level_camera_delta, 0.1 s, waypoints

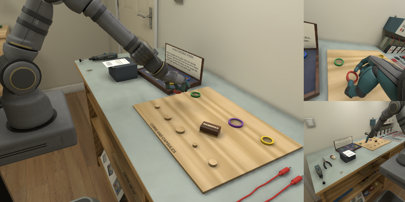R 97 398 768, 15 90 40, 94 0 -34, 16, tips 14 19 91, 14 58 92, 5 37 57. Base. Camera 456, 0 50 87, 100 0 0

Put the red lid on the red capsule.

R468501598500495500496t500502499i500496498m500500499 B500500500
